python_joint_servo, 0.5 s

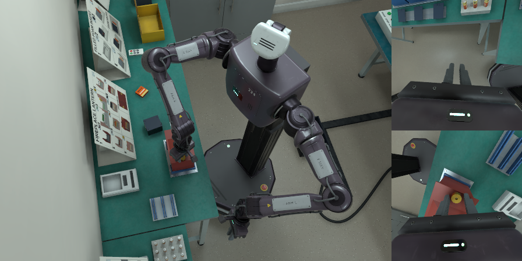R joints 105 11 -131 105 -50 5 -95, 405 -51 158, 0 0 -100, 100 10 0, 34. L joints 84 76 -113 115 -49 -32 -88, 451 360 156, 37 13 -92, -42 -86 -29, 13. Torso joints 911. Base. Camera 780 498 1748, -28 -35 -89, -80 60 2
right.servo_j([1.832, 0.197, -2.292, 1.838, -0.867, 0.086, -1.665])
right.gripper.move(0.034)
left.servo_j([1.466, 1.329, -1.965, 2.001, -0.857, -0.550, -1.540])
left.gripper.move(0.013)
torso.move(0.911)
base.move(0.000, 0.000, 0.000)

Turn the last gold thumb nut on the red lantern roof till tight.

right.servo_j([1.827, 0.203, -2.287, 1.841, -0.872, 0.077, -2.090])
right.gripper.move(0.000)
left.servo_j([1.466, 1.328, -1.965, 2.000, -0.857, -0.551, -1.540])
